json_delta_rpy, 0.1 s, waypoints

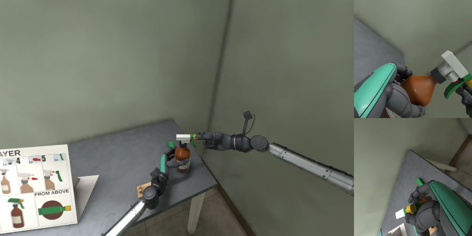R 495 -57 1082, -1 100 0, 76 1 -65, 22, tips 15 29 124, 23 65 125, 7 66 125, -10 40 66, -22 39 60. L 489 12 968, 57 -82 -8, -82 -57 0, 66, tips 15 -5 125, 21 -85 125, 4 -86 125, -12 -86 122, -27 -82 109. Base. Camera 100 6 1444, 82 6 -56, 7 -100 0

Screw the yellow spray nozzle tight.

{"right": {"position": {"x": 0.4, "y": 0.6, "z": -0.3}, "rotation": {"roll": 1.4, "pitch": -12.1, "yaw": -0.3}, "grip": 0.22, "thumb": {"thumb_x": 0.2, "thumb_y": -0.4, "thumb_z": 0.0}, "index": {"index_x": 1.0, "index_y": -0.5, "index_z": 0.0}, "middle": {"middle_x": 0.0, "middle_y": 0.4, "middle_z": 0.1}, "ring": {"ring_x": 0.4, "ring_y": -1.1, "ring_z": -1.4}, "little": {"little_x": 0.1, "little_y": -0.2, "little_z": 0.0}}, "left": {"position": {"x": 0.7, "y": 0.3, "z": -0.1}, "rotation": {"roll": 0.0, "pitch": 0.1, "yaw": -0.5}, "grip": 0.53, "thumb": {"thumb_x": 0.9, "thumb_y": -40.3, "thumb_z": -7.0}, "index": {"index_x": -0.5, "index_y": 22.5, "index_z": -3.0}, "middle": {"middle_x": -0.1, "middle_y": 11.1, "middle_z": -1.3}, "ring": {"ring_x": 0.4, "ring_y": 6.9, "ring_z": -0.4}, "little": {"little_x": 0.0, "little_y": 0.3, "little_z": 0.0}}, "base": {"forward": -0.1, "left": -0.3, "turn_left": -0.1}}
